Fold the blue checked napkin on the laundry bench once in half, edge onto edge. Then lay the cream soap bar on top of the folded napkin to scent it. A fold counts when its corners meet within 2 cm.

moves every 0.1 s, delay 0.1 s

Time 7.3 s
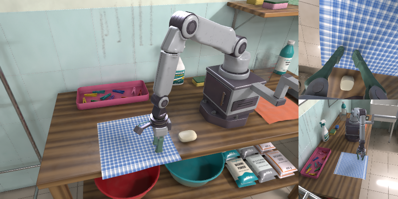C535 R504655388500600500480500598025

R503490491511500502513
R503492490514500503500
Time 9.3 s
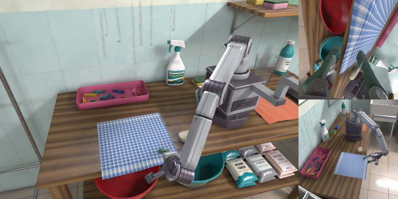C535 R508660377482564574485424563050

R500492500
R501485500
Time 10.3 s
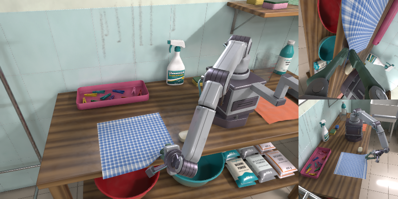C535 R509652376481564575485423562002

hold
hold
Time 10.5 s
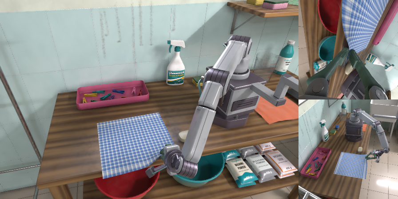C535 R509652376481564575485423562002

hold
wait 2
R500498501497500499500
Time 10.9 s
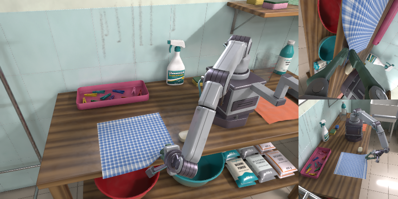C535 R509652376481564575485423562002

R500496503494500498500
R499494506491500496500
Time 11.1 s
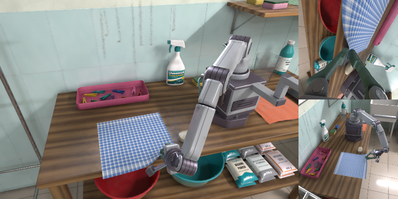C535 R509651376482566573485425565002

R500492508488500495500
R501490509485500495500
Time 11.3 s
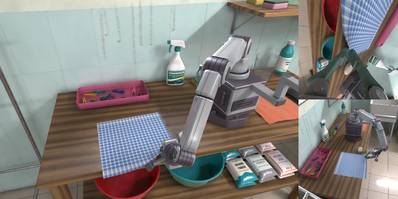C535 R509649378485574565482433572002

R500489510483499494500
R500489510482499494500
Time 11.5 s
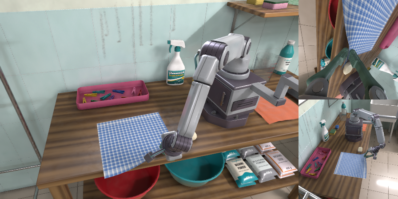C535 R509647381488583555478444580002

R500489510483500494500
R498488513483500493500
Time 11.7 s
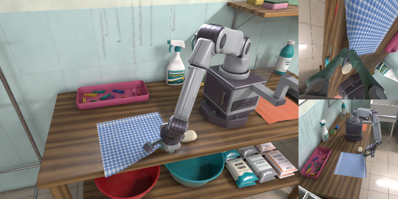C535 R509644383491590543476456587002

R496487518483500492500
R494486522484501491500
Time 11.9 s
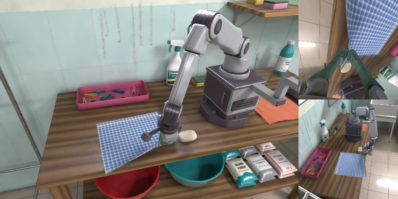C535 R508642385496594534474466590002

R493486524485501491500
R492487525484501493500
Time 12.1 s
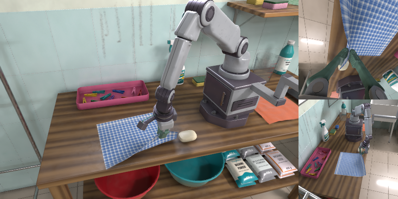C535 R507639391503597522473479594002

R491489526483500496500
R491491525483500498500
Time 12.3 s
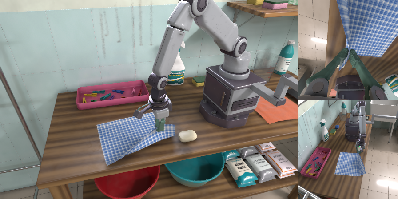C535 R505636398508600506473496596002

R491493524484500499500
R491493523485499499500
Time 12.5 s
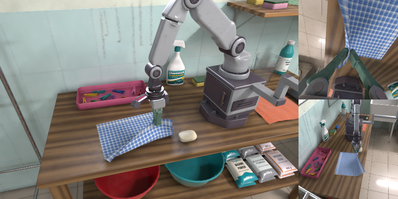C535 R504634402508600496474506596002

R491492523484499499500
R489490527484500499500
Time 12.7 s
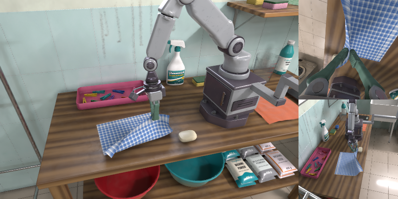C535 R502633407509598485474517595002

R485487535484501501500
R484488540484501501500
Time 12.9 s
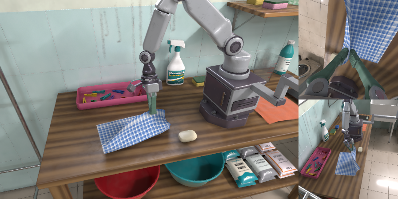C535 R499630413509596473475529592002

R486494540484500500500
R490506537484500498500
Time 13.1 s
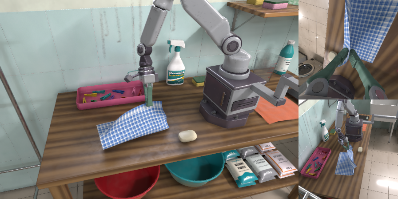C535 R495628423508592461476540588002

R495519531484499495500
R499530525485498493500
